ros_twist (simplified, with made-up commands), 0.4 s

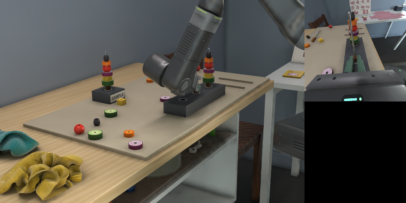R 456 156 68, 26 -84 -47, -95 -30 0, 11. Base. Camera -525 1080 461, 75 -58 -31, -62 -79 -3

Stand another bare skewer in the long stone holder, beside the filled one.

twist: {linear: {x: 0.000, y: 0.000, z: -0.003}, angular: {x: 0.00, y: 0.00, z: 0.00}}
gripper: {position: 0.028}
cmd_vel: {linear: {x: 0.000, y: 0.000}, angular: {z: 0.000}}
